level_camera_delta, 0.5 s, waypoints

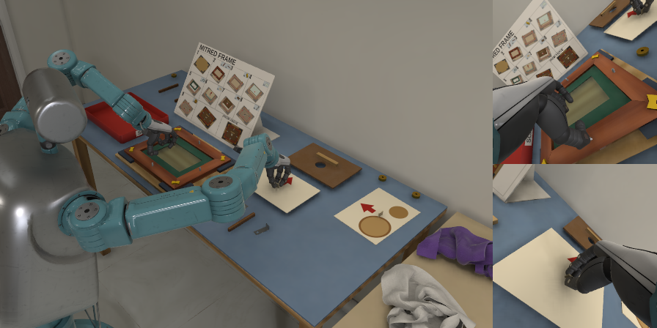R 101 943 1214, 0 100 1, 73 0 68, 4, tips 15 37 124, 24 55 126, 6 58 125. L -275 899 1323, -1 100 -5, -67 -4 -74, 27, tips 16 -17 106, 16 -77 108, 6 -43 74. Base. Camera 973, 0 58 81, 100 0 0

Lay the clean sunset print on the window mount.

R500500500500500500496t500507498i499494498m500495499 L500500500t500500500i499500500m500500499 B500500500
